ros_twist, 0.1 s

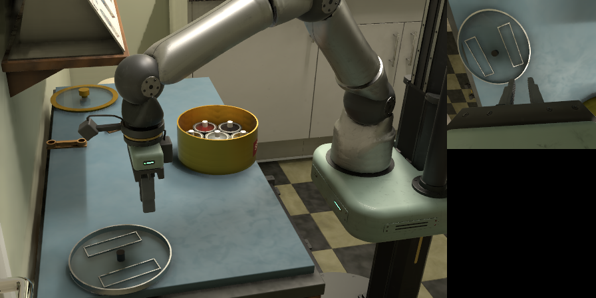R 582 270 913, -1 -1 -100, 4 -100 1, 25. Base. Camera 638 1080 1452, -20 -86 -48, -98 22 2

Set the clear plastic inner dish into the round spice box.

twist: {linear: {x: 0.120, y: 0.142, z: -0.051}, angular: {x: 0.01, y: -0.02, z: -0.11}}
gripper: {position: 0.025}
cmd_vel: {linear: {x: 0.000, y: 0.000}, angular: {z: 0.00}}
